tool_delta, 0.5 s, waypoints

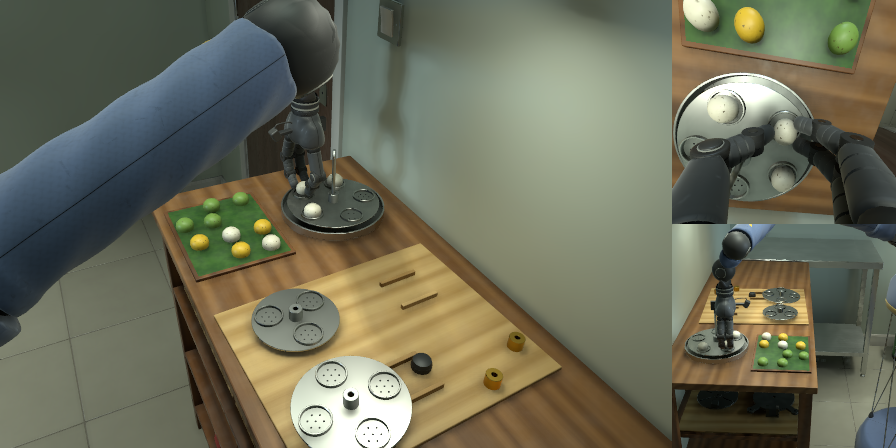R -53 647 1095, -1 100 3, -54 -3 84, 23, tips 0 -23 176, 15 21 178, -15 22 178. Base. Camera 710, 2 57 82, 100 -3 0

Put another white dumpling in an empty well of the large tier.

R500500504500500500497t500499500i500499500m500499500 B501500500
